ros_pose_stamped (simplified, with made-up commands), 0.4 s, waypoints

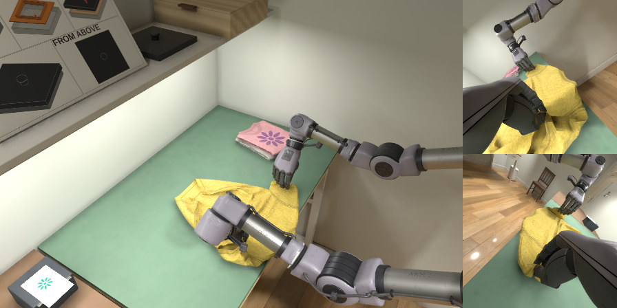R 634 -204 24, 0 2 -100, 0 100 2, 0, tips 15 46 121, 21 58 126, 5 56 125, -11 51 122, -29 52 110. L 635 136 54, 1 -12 -99, -3 99 -12, 0, tips 15 -45 121, 21 -57 125, 5 -56 125, -11 -52 122, -29 -52 109. Base. Camera 290 764 938, 41 -68 -61, -85 -52 1
right_pose: {position: {x: 0.6335, y: -0.2042, z: 0.0236}, orientation: {x: -0.002, y: 1.000, z: 0.009, w: 0.000}}
right_gripper: {position: 0.0000}
right_thumb: {thumb_x: 0.0153, thumb_y: 0.0458, thumb_z: 0.1213}
right_index: {index_x: 0.0214, index_y: 0.0581, index_z: 0.1256}
right_middle: {middle_x: 0.0050, middle_y: 0.0555, middle_z: 0.1247}
right_ring: {ring_x: -0.0111, ring_y: 0.0513, ring_z: 0.1220}
right_little: {little_x: -0.0291, little_y: 0.0519, little_z: 0.1096}
left_pose: {position: {x: 0.6346, y: 0.1357, z: 0.0540}, orientation: {x: -0.016, y: 0.998, z: -0.062, w: 0.002}}
left_gripper: {position: 0.0000}
left_thumb: {thumb_x: 0.0150, thumb_y: -0.0451, thumb_z: 0.1214}
left_index: {index_x: 0.0213, index_y: -0.0572, index_z: 0.1253}
left_middle: {middle_x: 0.0050, middle_y: -0.0563, middle_z: 0.1248}
left_ring: {ring_x: -0.0112, ring_y: -0.0516, ring_z: 0.1221}
left_little: {little_x: -0.0292, little_y: -0.0524, little_z: 0.1095}
base: {forward: 0.0000, left: 0.0000, turn_left: 0.000}

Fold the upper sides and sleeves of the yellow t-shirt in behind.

right_pose: {position: {x: 0.6334, y: -0.2042, z: 0.0235}, orientation: {x: -0.009, y: 1.000, z: 0.009, w: 0.000}}
right_thumb: {thumb_x: 0.0183, thumb_y: 0.0658, thumb_z: 0.1112}
right_index: {index_x: 0.0205, index_y: 0.0427, index_z: 0.1190}
right_middle: {middle_x: 0.0050, middle_y: 0.0487, middle_z: 0.1216}
right_ring: {ring_x: -0.0112, ring_y: 0.0511, ring_z: 0.1219}
right_little: {little_x: -0.0293, little_y: 0.0518, little_z: 0.1096}
left_pose: {position: {x: 0.6343, y: 0.1080, z: 0.0541}, orientation: {x: -0.017, y: 0.997, z: -0.073, w: 0.003}}
left_gripper: {position: 0.0014}
left_thumb: {thumb_x: 0.0182, thumb_y: -0.0652, thumb_z: 0.1113}
left_index: {index_x: 0.0204, index_y: -0.0421, index_z: 0.1190}
left_middle: {middle_x: 0.0050, middle_y: -0.0490, middle_z: 0.1214}
left_ring: {ring_x: -0.0114, ring_y: -0.0522, ring_z: 0.1219}
left_little: {little_x: -0.0298, little_y: -0.0531, little_z: 0.1095}
base: {forward: -0.0003, left: 0.0000, turn_left: 0.000}
